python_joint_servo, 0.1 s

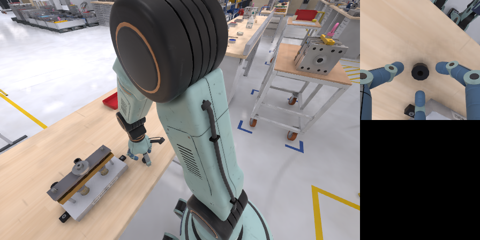R joints 19 4 133 6 33 -113, 295 -106 894, 0 0 -100, 2 100 0, 57, tips 0 -37 146, 31 18 147, -31 18 146. Torso joints 216. Base. Head -66 45. Camera 8 135 1467, 29 -65 -70, -92 -40 0
arm.servo_j([0.330, 0.073, 2.320, 0.108, 0.583, -1.970])
arm.gripper.move(0.057)
arm.move_thumb(0.000, -0.037, 0.146)
arm.move_index(0.031, 0.018, 0.147)
arm.move_middle(-0.031, 0.018, 0.146)
torso.move(0.216)
base.move(0.000, 0.000, 0.000)
head.move(-1.156, 0.777)

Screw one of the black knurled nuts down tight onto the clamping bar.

arm.servo_j([0.327, 0.113, 2.334, 0.117, 0.528, -1.977])
arm.gripper.move(0.049)
arm.move_thumb(0.000, -0.033, 0.146)
arm.move_index(0.027, 0.015, 0.147)
arm.move_middle(-0.027, 0.016, 0.146)
